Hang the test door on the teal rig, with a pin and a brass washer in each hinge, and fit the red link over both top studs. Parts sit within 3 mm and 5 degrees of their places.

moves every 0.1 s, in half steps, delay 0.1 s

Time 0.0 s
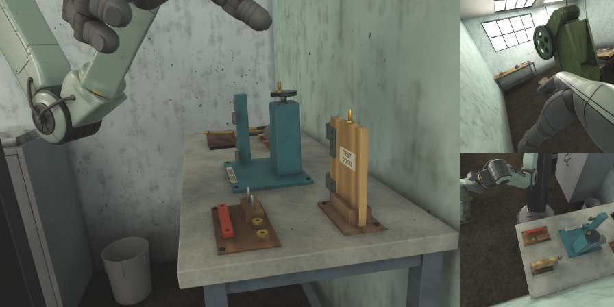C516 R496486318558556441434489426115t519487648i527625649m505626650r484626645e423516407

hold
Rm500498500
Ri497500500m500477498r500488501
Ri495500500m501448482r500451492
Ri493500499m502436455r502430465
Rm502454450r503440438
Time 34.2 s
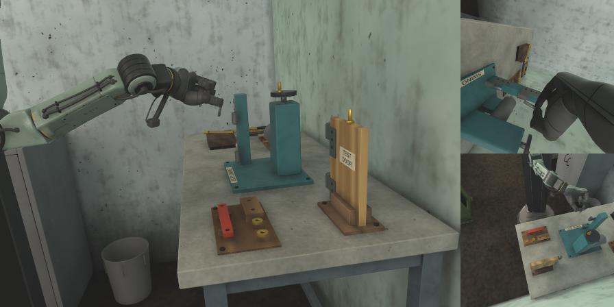C516 R494525478591535523477495597000t522546628i525566631m508554576r486551568e369524425

R497492516507486484500
R497490522509484479500
R498490528512484477500
R516496535509484481500
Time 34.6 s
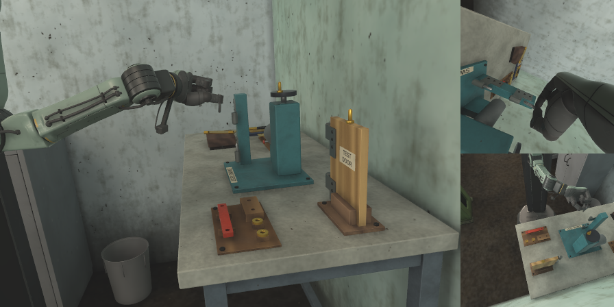C516 R493523483591521535465494594000t522546628i525566631m508554576r486551568e369524425

R535504539507486486500t500504498i501493496
R544512531505490492500
R539514523
R521510511
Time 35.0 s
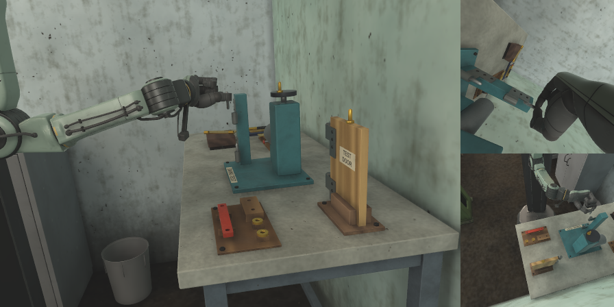C516 R499523491589509545456493589000t522546628i525566631m508554576r486551568e378525426

R506502502
hold
hold
hold
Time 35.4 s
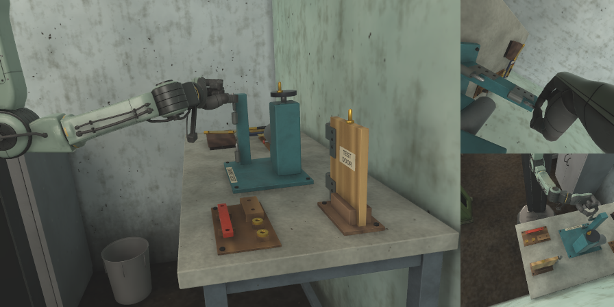C516 R502524492589509545455493589000t522546628i525566631m508554576r486551568e381525426

R500510500
R498516500
R498512500
hold
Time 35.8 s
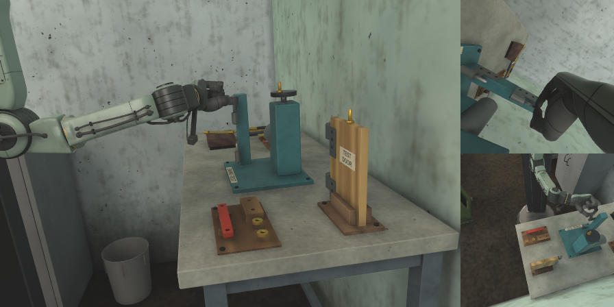C516 R502526492589509545455493589000t522546628i525566631m508554576r486551568e381525426

hold
R500508498
R498516498
R498522500
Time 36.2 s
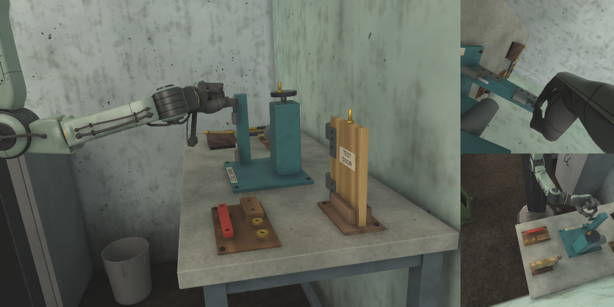C516 R502527492589509545455493589000t522546628i525566631m508554576r486551568e381525426

R498524500
R500516500
hold
hold
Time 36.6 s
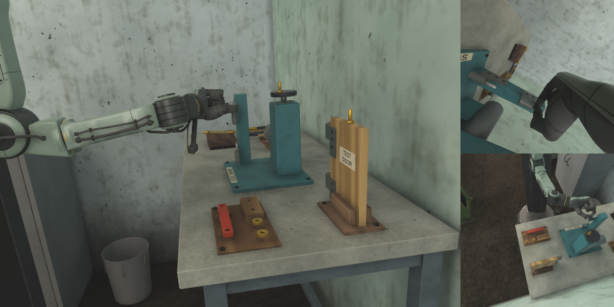C516 R502531492589509545455493589000t521545628i525566631m508554576r486551568e381525426

hold
hold
Rt501503499i501495496
Rt500501500i500498499
